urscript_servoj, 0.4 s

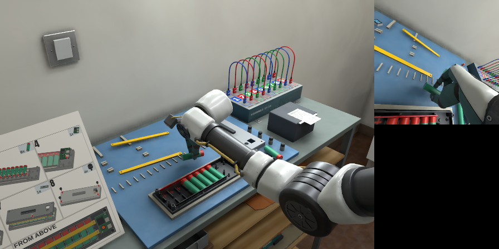R joints 35 14 63 -4 -64 26, 612 -401 50, 0 0 -100, 87 -50 0, 5, tips 15 32 124, 16 59 125, 7 44 64, -10 41 57, -22 41 52. Torso joints 430. Base. Camera 124 170 595, 57 -64 -51, -75 -66 -1
servoj([0.6142, 0.2426, 1.0944, -0.0688, -1.1230, 0.4525])
rq_move(242)
set_thumb([0.015, 0.032, 0.124])
set_index([0.016, 0.059, 0.125])
set_middle([0.007, 0.044, 0.064])
set_ring([-0.010, 0.041, 0.057])
set_little([-0.022, 0.041, 0.052])
set_torso([0.430])
set_base([0.000, 0.000, 0.0000])

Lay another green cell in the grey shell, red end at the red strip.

servoj([0.5998, 0.2761, 1.2685, 0.1510, -1.2853, 0.0506])
rq_move(255)
set_thumb([0.016, 0.041, 0.121])
set_index([0.017, 0.050, 0.122])
set_middle([0.007, 0.045, 0.063])
set_ring([-0.010, 0.042, 0.056])
set_little([-0.021, 0.041, 0.051])
